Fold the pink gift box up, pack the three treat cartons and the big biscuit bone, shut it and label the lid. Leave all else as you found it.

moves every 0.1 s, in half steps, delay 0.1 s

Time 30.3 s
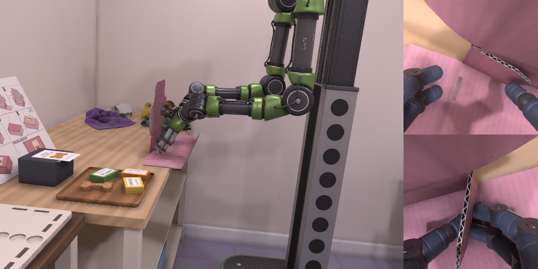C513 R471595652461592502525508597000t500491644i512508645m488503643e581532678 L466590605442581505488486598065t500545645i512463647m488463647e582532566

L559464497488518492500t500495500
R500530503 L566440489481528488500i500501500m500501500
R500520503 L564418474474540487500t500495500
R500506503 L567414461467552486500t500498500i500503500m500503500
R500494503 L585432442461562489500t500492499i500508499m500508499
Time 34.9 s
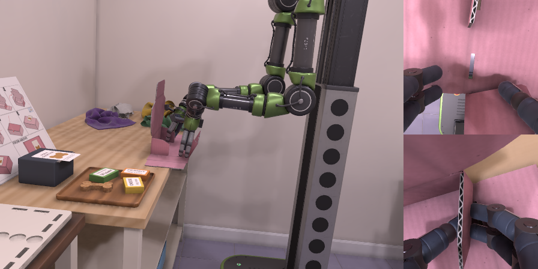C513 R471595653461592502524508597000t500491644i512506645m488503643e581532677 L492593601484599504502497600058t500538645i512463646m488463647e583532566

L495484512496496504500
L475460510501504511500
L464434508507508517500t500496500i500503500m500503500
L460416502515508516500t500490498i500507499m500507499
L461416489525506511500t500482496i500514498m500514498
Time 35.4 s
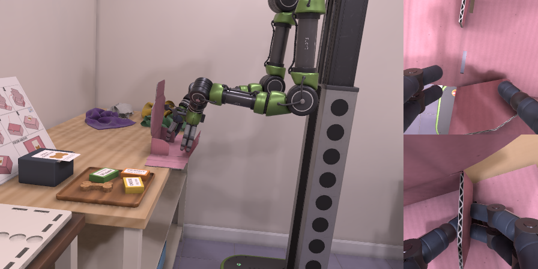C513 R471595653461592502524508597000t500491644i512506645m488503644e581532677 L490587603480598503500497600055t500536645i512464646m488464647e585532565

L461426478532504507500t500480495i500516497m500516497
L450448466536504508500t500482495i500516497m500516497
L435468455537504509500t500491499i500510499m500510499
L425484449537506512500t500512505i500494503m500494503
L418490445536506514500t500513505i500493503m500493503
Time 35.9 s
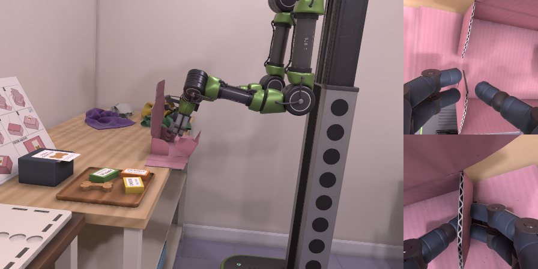C513 R471595653461592502524508597000t500491644i512506645m488503644e581532677 L481574598474593525504475597013t500513640i512483644m488483644e581532567

L416494446536504514500t500510504
L415496448535504512500t500502501i500500501m500500501
L413496459527502508500
L411494471520500505500i500499500m500501500
L413494486511496502500t500496499i500503499m500503499
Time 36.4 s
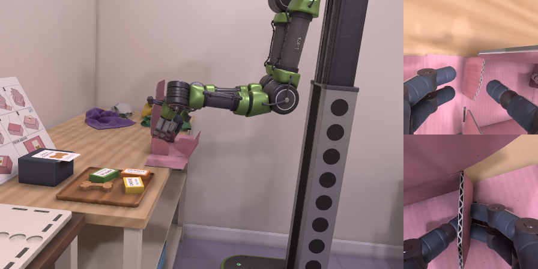C513 R471595653461592502524508597000t500491644i512506645m488503644e581532678 L465573589468583546510454588031t500525645i512477647m488477647e566532566

L419494494t500499500i500501500m500501500
L443496500503496500500
L469498499i500499500m500498500
L507504490501498496500t500501501i500499500
L538512475502496491500t500503501i500497500m500497500
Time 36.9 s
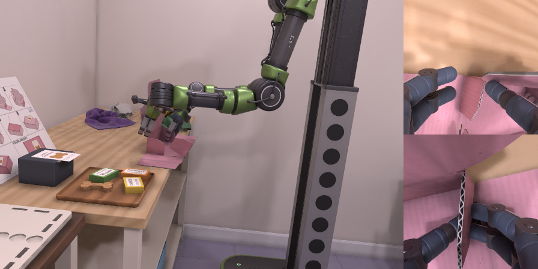C513 R470595653461592502524508597000t500491644i512506645m488503643e581532678 L453572588467580549508450586030t500524645i512477646m488477647e554530563

L573522455505496486500t500503500
L596534438509494478500t500505500i500496500m500496500
L608546422511492472500t500503500
L609558412512490468500t500503500i500496500m500496500
L606566407514490464500m500497500
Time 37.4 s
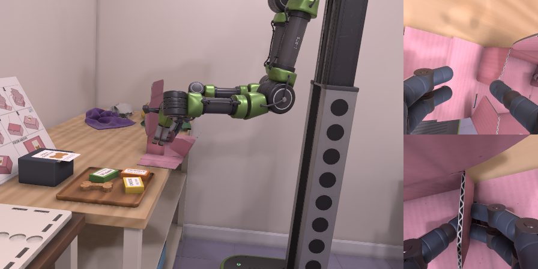C513 R470595653461592502524508597000t500491644i512506645m488503643e581532677 L469577577474581552499446584039t500529646i512473647m488473647e562531563

L600572407514490464500t500502500i500497500m500497500
L581576419515492468500
L558578439514494475500
L529574467512496484500
L511566494511500491500
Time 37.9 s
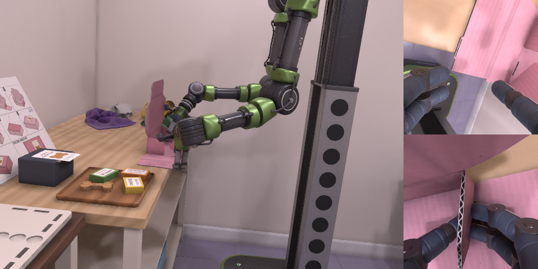C513 R470595653461592502524508597000t500491644i512506645m488503643e581532678 L486591561487579559482439577044t500531646i512470647m488470647e564531560

L497544521
L494524543504502498500
L492506557
L495498560501500499500
L495498544
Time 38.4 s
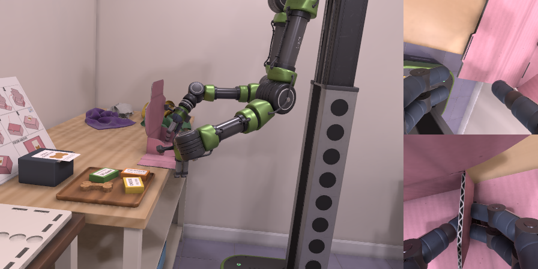C513 R470595653461592502524508597000t500491644i512506645m488503643e581532677 L486598566490577563481436575044t500531646i512470647m488470647e562531559

L496498526
L496500510
hold
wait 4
L500502503
hold
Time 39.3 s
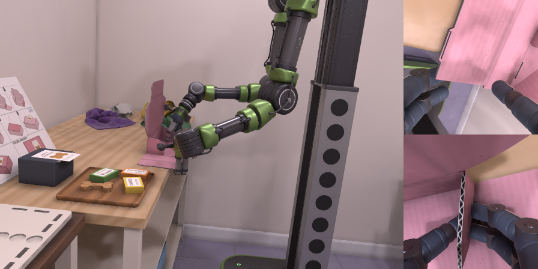C513 R470595653461592502524508597000t500491644i512506645m488503643e581532678 L486597570490577563481436574044t500531646i512470647m488470647e564531561

hold
hold
L491500495501508501500
L487500488503514500500
L485500487503514500500
L490496491501510499500
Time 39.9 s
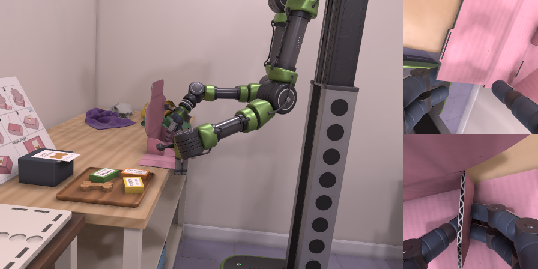C513 R470595653461592502524508597000t500491644i512506645m488503643e581532677 L486597570491576564483436575044t500531646i512470647m488470647e562531559

R506534503 L493476499498504496500
R506536503 L495448506498502493500t500502500i500499500m500499500
L492420517496502496500
L490402529496504499500i500499500
L485396543493508505500m500499500
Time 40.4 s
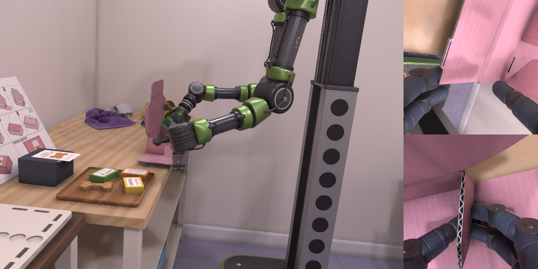C513 R470595653461592502524508597000t500491644i512506645m488503643e581532677 L485591569496577564485436576046t500532646i512469647m488469647e560531559

L480398555496510507500
L481404569501514511500
L482414580505518512500
R506536503 L487426593511520512500
L490440598515520513500t500498500i500502500m500501500
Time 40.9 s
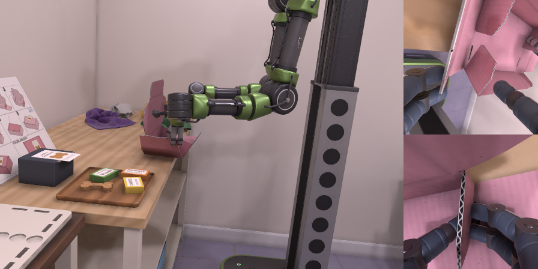C513 R470595653461592502524508597000t500491644i512506645m488503643e581532677 L482571579497578562493438578049t500533646i512466647m488468647e564532563

L494458591518516510500t500500499i500504500
L494474575516514509500
L494488548513508506500t500501500i500504499
R509536502500498494500 L492496527
L495500512i500504499
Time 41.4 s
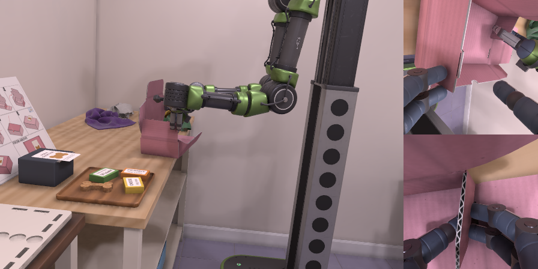C513 R470595653460592502525508597000t500490644i512506645m488502643e581532677 L482562595499572569506431572048t500532645i512467647m488468647e564532565

R509536502 Lm500502500
hold
Li500504500
L496502504501500499500t500499500i500502500
L496500523507504490500t500496499i500503499m500504499
